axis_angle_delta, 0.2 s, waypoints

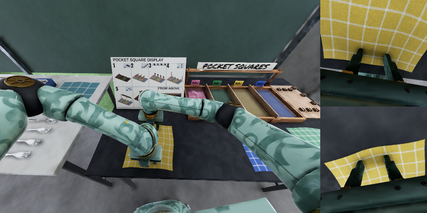R 484 -13 813, 1 0 -100, -21 -98 0, 45. L 321 19 813, 0 0 -100, -22 -98 0, 46. Base. Head -8 47. Camera 168 -11 1315, 68 -9 -73, -14 -99 0

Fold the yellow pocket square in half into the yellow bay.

right position: 0.0 0.0 -0.2; rotation: -0.99 0.08 -0.07 0.4; gripper: 4.5
left position: 0.0 0.0 -0.2; rotation: 0.43 0.90 0.11 0.1; gripper: 4.5
base: 0.0 0.0 0.0
head: -0.1 0.0
